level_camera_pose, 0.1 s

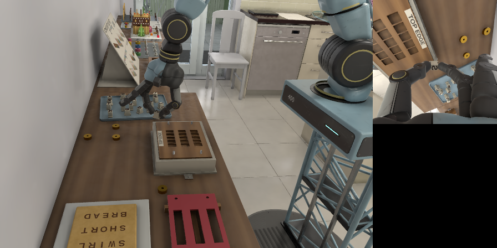R -67 437 874, -17 98 5, -95 -18 25, 15, tips 0 -21 175, 30 108 170, 0 17 177, -30 108 170. Base. Camera 545, 3 48 87, 100 -7 0
R483609469483598505405482525015t500500500i500500500m500500500r500500500 B500500500

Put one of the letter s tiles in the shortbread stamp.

R492610461483599499402483496000t500503499i500506495m500496499r500506495
